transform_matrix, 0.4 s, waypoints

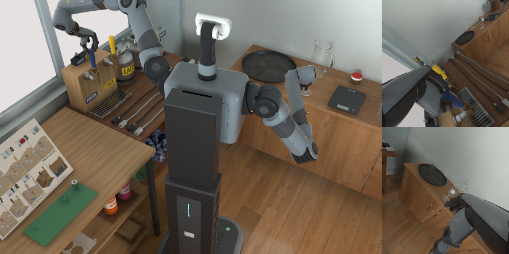R 511 -325 212, 0 0 -100, 100 0 0, 96, tips 17 -13 122, 29 106 123, 6 107 125, -18 107 121. L 303 653 396, 0 0 -100, -95 30 0, 20, tips 17 -28 123, 25 -64 124, 6 -64 124, -14 -42 57. Base. Camera -1064 -321 1395, 69 24 -68, 32 -95 -1
right matrix: -0.001 1.000 0.001 0.511 1.000 0.001 0.002 -0.325 0.002 0.001 -1.000 0.212; gripper: 0.096; thumb: 0.017 -0.013 0.122; index: 0.029 0.106 0.123; middle: 0.006 0.107 0.125; ring: -0.018 0.107 0.121
left matrix: -0.303 -0.953 -0.004 0.303 -0.953 0.303 0.001 0.653 0.001 0.004 -1.000 0.396; gripper: 0.020; thumb: 0.017 -0.028 0.123; index: 0.025 -0.064 0.124; middle: 0.006 -0.064 0.124; ring: -0.014 -0.042 0.057
base: 0.000 0.000 0.000

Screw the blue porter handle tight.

right matrix: 0.000 1.000 0.000 0.512 1.000 0.000 0.000 -0.324 0.000 0.000 -1.000 0.212
left matrix: -0.742 -0.671 -0.006 0.302 -0.671 0.742 -0.005 0.654 0.008 0.000 -1.000 0.393; gripper: 0.005; thumb: 0.017 -0.046 0.118; index: 0.024 -0.057 0.122; middle: 0.006 -0.056 0.122; ring: -0.013 -0.043 0.057
